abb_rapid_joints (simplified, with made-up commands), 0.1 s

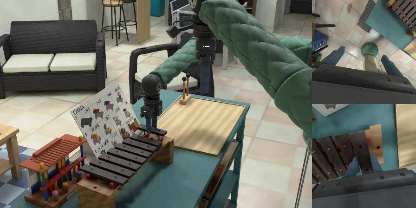R joints 93 49 -107 104 88 -76 82, 773 -251 189, 0 -1 -100, -44 -90 1, 35. L joints 119 62 -85 117 -63 110 -120, 589 318 635, 0 0 -100, 0 -100 0, 110. Torso joints 789. Base. Camera 644 1303 1003, 6 -91 -41, -100 -7 0
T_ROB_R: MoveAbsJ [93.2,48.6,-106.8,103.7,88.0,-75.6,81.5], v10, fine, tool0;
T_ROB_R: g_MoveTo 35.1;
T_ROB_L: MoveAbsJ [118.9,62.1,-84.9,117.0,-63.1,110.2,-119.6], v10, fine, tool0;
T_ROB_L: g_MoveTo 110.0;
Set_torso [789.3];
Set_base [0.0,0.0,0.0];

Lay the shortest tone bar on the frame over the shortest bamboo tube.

T_ROB_R: MoveAbsJ [92.8,48.5,-106.8,103.5,87.7,-75.3,81.5], v20, fine, tool0;
T_ROB_R: g_MoveTo 0.4;
